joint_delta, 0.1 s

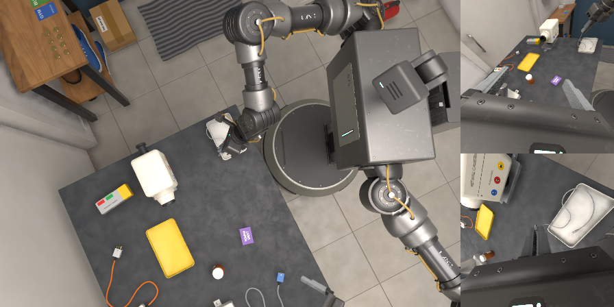R joints 113 -7 -110 107 -62 -14 49, 503 73 143, 46 19 -87, -34 -86 -37, 5. L joints 86 127 -73 124 -34 35 -124, 326 529 306, 77 -46 -43, -63 -65 -43, 110. Torso joints 675. Base. Camera 490 230 1322, -1 -12 -99, -100 7 0

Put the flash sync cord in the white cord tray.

R461524457493535466451495 L500500501500500500500500
